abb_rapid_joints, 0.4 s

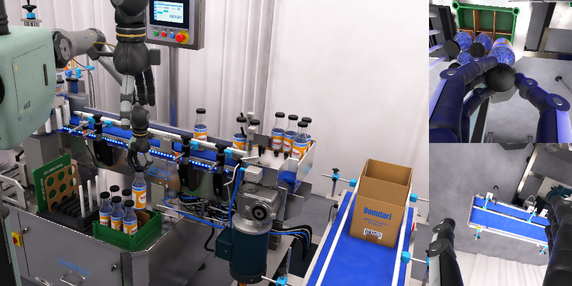R joints -29 147 61 109 -84 48 65, 446 -190 840, 0 0 -100, 0 100 0, 126, tips 0 -75 145, 23 74 147, 0 74 147, -23 74 147. L joints 7 88 -51 106 -50 -12 -100, 278 513 327, -5 0 -100, 92 -39 -4, 34, tips 0 26 145, 23 -13 147, 0 -26 146, -23 -12 146. Torso joints 921. Base. Camera 660 -1035 1146, -4 91 -40, 100 6 4
T_ROB_R: MoveAbsJ [-29.4,146.5,61.3,109.1,-84.0,48.3,65.3], vmax, fine, tool0;
T_ROB_R: g_MoveTo 126.1;
T_ROB_R: Set_thumb [0.0,-75.3,145.1];
T_ROB_R: Set_index [23.0,73.6,146.7];
T_ROB_R: Set_middle [0.0,73.6,146.7];
T_ROB_R: Set_ring [-23.0,73.6,146.7];
T_ROB_L: MoveAbsJ [7.0,88.3,-50.9,106.1,-50.1,-12.2,-100.4], vmax, fine, tool0;
T_ROB_L: g_MoveTo 34.1;
T_ROB_L: Set_thumb [0.0,25.9,144.6];
T_ROB_L: Set_index [23.0,-12.9,146.8];
T_ROB_L: Set_middle [0.0,-25.9,146.0];
T_ROB_L: Set_ring [-23.0,-11.6,146.3];
Set_torso [920.9];
Set_base [0.0,0.0,0.0];

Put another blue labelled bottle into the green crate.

T_ROB_R: MoveAbsJ [-29.4,146.4,61.2,109.1,-84.0,48.3,65.2], vmax, fine, tool0;
T_ROB_L: MoveAbsJ [6.9,83.4,-51.2,97.8,-49.8,-8.7,-106.0], vmax, fine, tool0;
T_ROB_L: g_MoveTo 19.3;
T_ROB_L: Set_thumb [0.0,2.1,135.6];
T_ROB_L: Set_index [23.0,1.0,141.0];
T_ROB_L: Set_middle [0.0,-13.0,142.1];
T_ROB_L: Set_ring [-23.0,0.3,141.3];
